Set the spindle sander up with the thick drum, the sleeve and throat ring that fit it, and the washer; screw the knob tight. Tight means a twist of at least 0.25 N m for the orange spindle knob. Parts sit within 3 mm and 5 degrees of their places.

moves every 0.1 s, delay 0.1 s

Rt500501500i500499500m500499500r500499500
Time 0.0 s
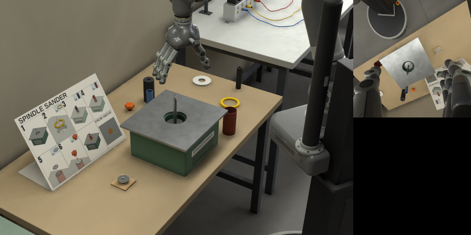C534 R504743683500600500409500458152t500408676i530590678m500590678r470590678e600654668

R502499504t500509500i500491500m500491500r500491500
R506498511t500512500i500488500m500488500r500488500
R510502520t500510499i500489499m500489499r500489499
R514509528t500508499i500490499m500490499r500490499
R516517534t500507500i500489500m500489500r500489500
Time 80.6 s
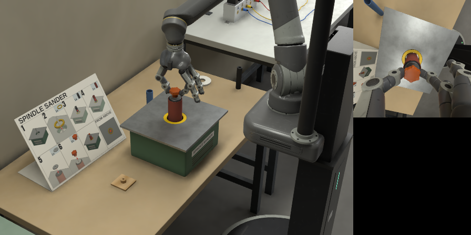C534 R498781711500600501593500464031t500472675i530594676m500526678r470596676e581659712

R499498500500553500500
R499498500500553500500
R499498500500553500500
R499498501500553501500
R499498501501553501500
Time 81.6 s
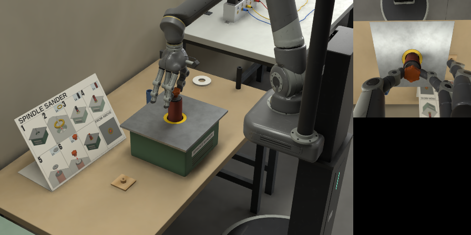C534 R498781711502600499426501432030t500472675i530595676m500526678r470596676e576655697

R500498502501551501500
R500498502501551500500
R500498502500551500500
R500498502500550500500
R500498502500550500500e501499497
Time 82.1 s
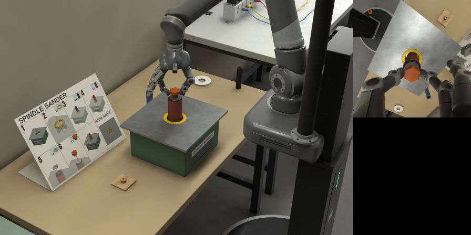C534 R497781711500600499401500514030t500472675i530595676m500526678r470596676e575654694

R501498502500549500500
R501498502500548500500
R501498502500548500500
R501498501500548500500
R501498501500548500500
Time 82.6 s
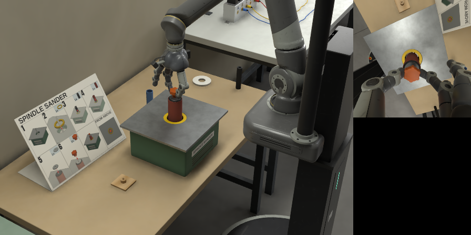C534 R497781711499600499453501589030t500472675i530595676m500525678r470596676e575654691

R501498501500548500500
R501498501500548500500
R501498500500548500500
R501498500500548500500
R501498500500547500500
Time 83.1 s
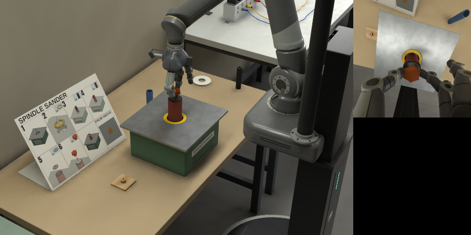C534 R497781711499600500552500585030t500472675i530595676m500525678r470596676e574653688

R501498500500547500500
R500498500500547500500
R500498500500548500500
R500498500500548501500
R500498500500540501500
